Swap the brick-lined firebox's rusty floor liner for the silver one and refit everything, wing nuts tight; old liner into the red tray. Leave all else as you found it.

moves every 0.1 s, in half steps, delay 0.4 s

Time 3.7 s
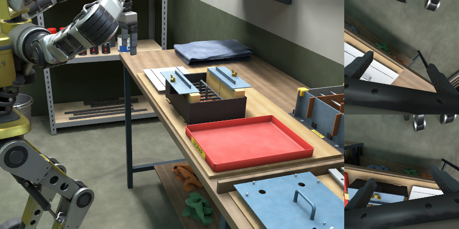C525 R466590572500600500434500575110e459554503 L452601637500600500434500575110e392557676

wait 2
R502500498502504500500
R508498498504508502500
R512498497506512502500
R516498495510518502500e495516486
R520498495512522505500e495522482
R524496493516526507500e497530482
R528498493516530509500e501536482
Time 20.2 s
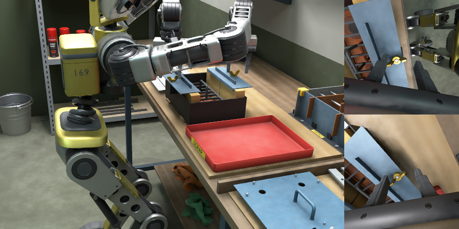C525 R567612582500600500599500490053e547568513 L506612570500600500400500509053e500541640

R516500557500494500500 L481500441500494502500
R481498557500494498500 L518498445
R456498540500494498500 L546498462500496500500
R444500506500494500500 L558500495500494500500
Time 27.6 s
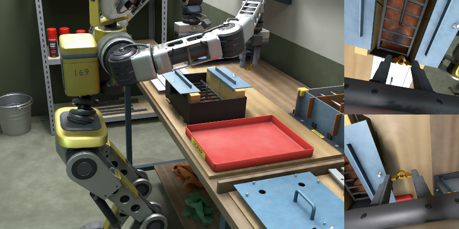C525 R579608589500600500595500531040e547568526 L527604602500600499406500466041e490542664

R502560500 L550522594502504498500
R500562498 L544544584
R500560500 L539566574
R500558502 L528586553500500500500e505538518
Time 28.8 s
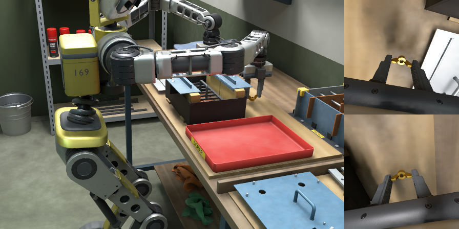C525 R584639591500600500595500530040e549582528 L547636641499600500405499470041e489564680

R500504500500500500510 L500504500500500500510
R500504500500500500507 L500504500500500500507
hold
hold
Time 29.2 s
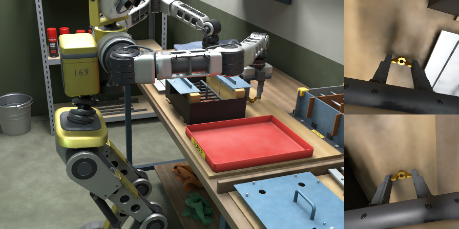C525 R584640591500600500595500530040e549583528 L547640641500600500405500470041e490566680

R500492500 L500486500
R500484500 L502464500
R500470500 L500438500
R500456500 L500414500
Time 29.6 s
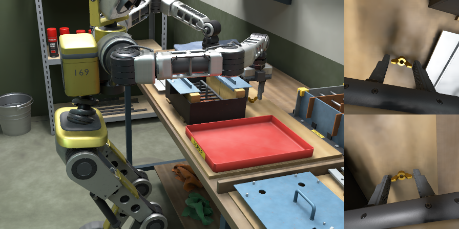C525 R584641591500600500595500530047e549584528 L547641641500600500405500470048e490566680

R500444500 L500398500500500500478
R500438500 L500394500
R500436500500500502478 L496398492e489456483
R500436500 L491404476e491454480
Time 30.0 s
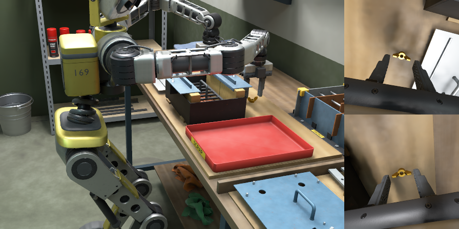C525 R584635591500600500595500530047e549581528 L547629641500600500405500470048e487562680

R500436500500500500500 L480424453e497460476
R500434500 L469454429e503468474
R496436498 L462480412e509474472
R488438497 L460492404e513476469
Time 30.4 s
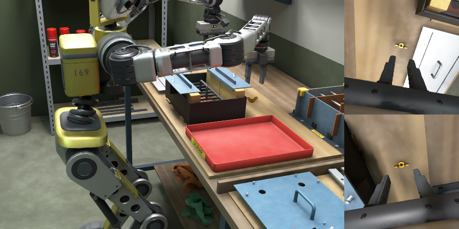C525 R584623591500600500595500530033e549576528 L547609640500600500405500470026e485555678

R474446493 L458498402e518476463
R460456488 L458500402e518476459
R451468484 L458502404e520476453
R443484481 L460500404e520476449
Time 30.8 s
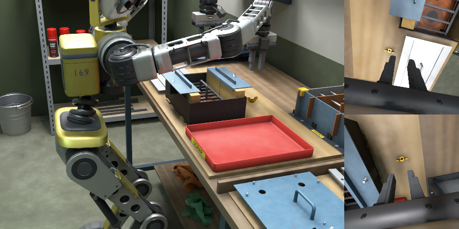C525 R584609590500600500595500530025e547569530 L540600624500600500405500470026e486548673

R439494479 L460500404e521476443
R439500479 L458500402e521478437
R441500481e498492464 L458500402e519480433
R443500483 L460500404e515482429
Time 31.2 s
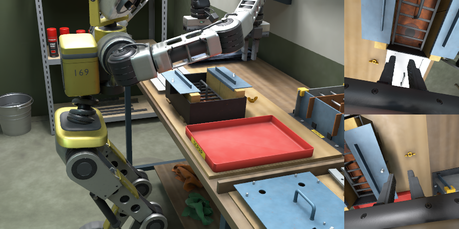C525 R575601588500600500595500530025e546564525 L531600603500600501405500470026e490542664

R453500486 L464500414e511484434
R466500491 L473500433e508488446
R480500495 L484500457e506494466
L493500484e501498486
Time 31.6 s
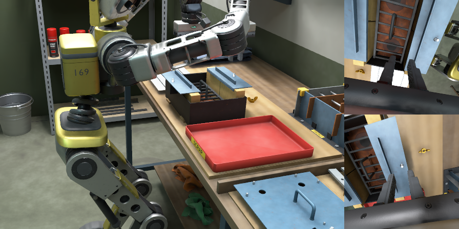C525 R562600584500600500595500530025e546563516 L522600582500600501405500470026e494537650

L498500498
hold
hold
R500516498500498500500 L500518500
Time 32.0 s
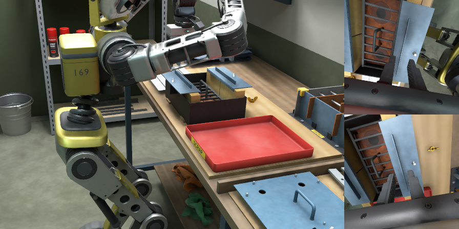C525 R555600582500600500595500530025e546562512 L517600570500600500405500470026e496535638

R500536496500496500500 L500536502500498502500
R500554496 L502554502498496502500
R500560498500498500500 L502562500
R498550500 L500552500
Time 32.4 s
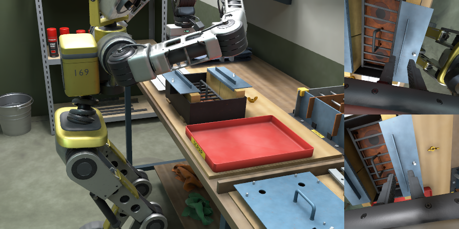C525 R556601582500600500595500530025e546562512 L517601570500600500405500470026e496535638

R500532500 L500532500
R500514500 L500514500
hold
R500500500
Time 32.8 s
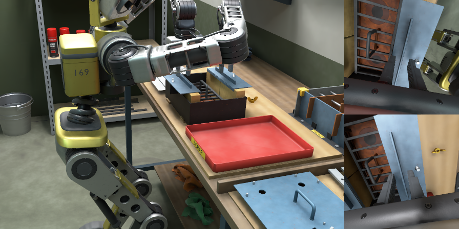C525 R555612581500600500595500532025e547567511 L517612570499600499405499468026e499538638

R500500500500500500475 L500498500500500500475
hold
L500500500
hold
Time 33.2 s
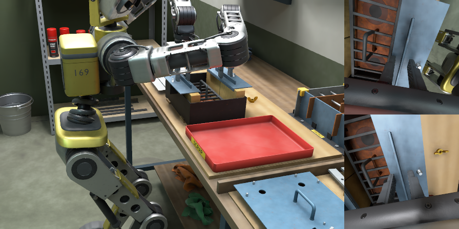C525 R555615581500600500595500532025e548569510 L517615570499600499405499468026e500539638

hold
hold
R500478500 L500474500
R502458498 L502450504
R511440488 L511438523
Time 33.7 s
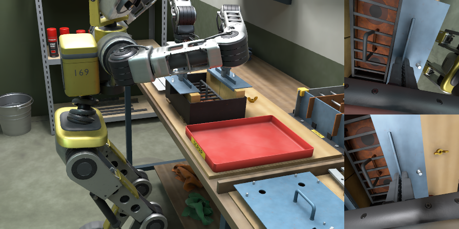C525 R555615581500600500595500532004e548569510 L517615570500600499405499468004e500539638

R521442473 L522444545502500498500e478486537
R540458454500500502500 L539466572e480496555
R555480436 L548488590500500496500e481510567
R565496425500502504500e490504452 L552498600500500496500e483520571
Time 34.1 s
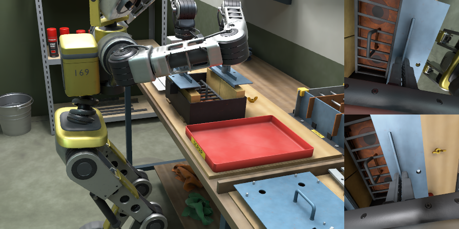C525 R556608580500600500595500532004e547567510 L518607572500600499405499469004e498538640

R565500423498502504500e486492455 L552498600502500496500e481522567
R565496423498502504500e488490463 L552498600502502496500e481522559
R563496425498502504500e491500472 L552498600502502496500e480522555
R563498425498502504500e495506478 L552498600502500496500e480522551
